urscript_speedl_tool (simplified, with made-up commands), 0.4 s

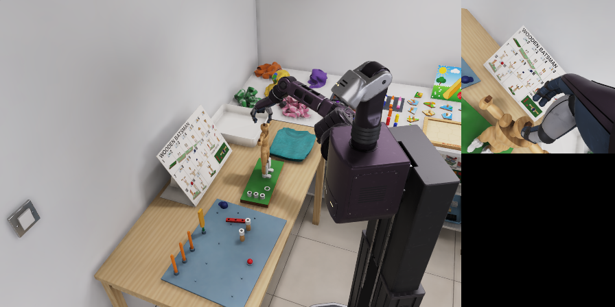R 58 995 1419, -5 100 -1, -97 -5 22, 42, tips 12 12 104, 20 67 106, 5 67 105, -8 34 55, -18 33 50. Base. Camera 1335, -5 63 77, 100 8 0

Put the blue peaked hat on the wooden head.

speedl(in_tool([0.163, 0.124, 0.051, 0.05, 0.01, -0.59]), a=5)
rq_move(129)
set_thumb([-0.003, -0.003, 0.000])
set_index([0.000, 0.000, 0.000])
set_middle([0.000, -0.004, 0.000])
set_ring([0.000, 0.000, 0.000])
set_little([0.000, 0.000, 0.000])
set_base([0.000, 0.000, 0.000])
